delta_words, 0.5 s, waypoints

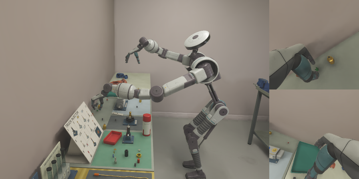R -14 426 2327, 0 100 0, -96 0 29, 119, tips 21 -14 152, 30 130 154, 6 130 155. L -345 795 1865, -2 100 0, 100 2 -6, 17, tips 21 -32 153, 23 -84 154, 8 -54 93. Base. Camera 834, 0 31 95, 100 -2 0

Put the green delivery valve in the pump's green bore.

R right 0t500500500 L down 12 close 1t500499500i500500500m500500500 B500500500
